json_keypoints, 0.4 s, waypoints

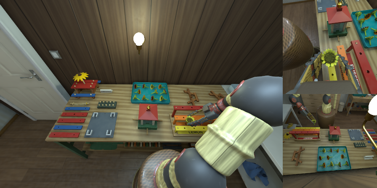R 272 -308 232, 24 46 -86, 88 -48 -1, 57. Base. Camera 47 159 927, 63 -24 -74, -35 -94 0
{"arm": {"points": [242.8, -362.8, 334.5, 237.9, -289.6, 232.1, 305.5, -326.6, 231.3]}, "base": [0.0, 0.0, 0.000]}

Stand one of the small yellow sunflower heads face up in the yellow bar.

{"arm": {"points": [242.5, -372.4, 282.9, 233.2, -296.0, 184.0, 300.7, -322.0, 184.1]}, "base": [0.1, 0.0, 0.000]}
